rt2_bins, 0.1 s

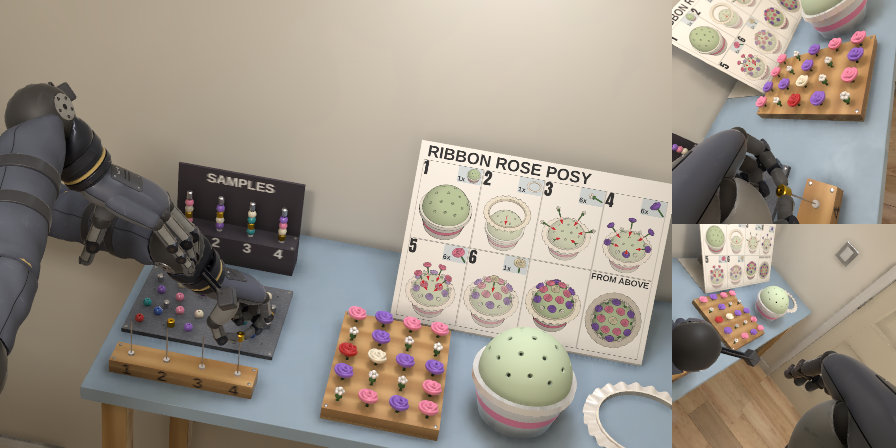R 502 -128 362, 0 0 -100, 100 0 0, 96, tips 15 -12 123, 21 106 124, 4 106 125, -13 107 122, -28 104 102. L 659 32 89, 0 0 -100, -90 -44 0, 1, tips 17 -34 107, 19 -57 108, 6 -43 69, -10 -41 61, -21 -40 55. Camera 459 -1225 1162, 21 81 -56, 98 -17 11

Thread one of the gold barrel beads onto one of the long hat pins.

0 128 128 128 128 128 128 0 128 128 128 128 128 128 128 128 128 128 128 128 128 128 128 129 128 126 128 128 128 254 128 128 128 128 128 128 128 128 128 128 128 128 128 128 128
